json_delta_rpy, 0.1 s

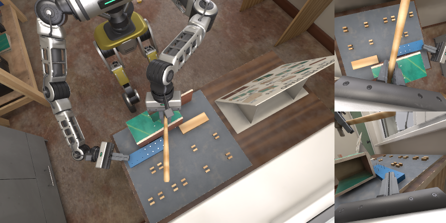R 587 -254 38, 57 82 -3, 82 -57 0, 1. L 569 -35 208, 32 -15 -94, -46 -89 -1, 12. Base. Camera 754 -88 806, -33 11 -94, 47 88 -6

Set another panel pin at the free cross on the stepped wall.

{"right": {"position": {"x": -0.9, "y": 0.5, "z": 0.0}, "grip": 0.00}, "left": {"grip": 0.00}}
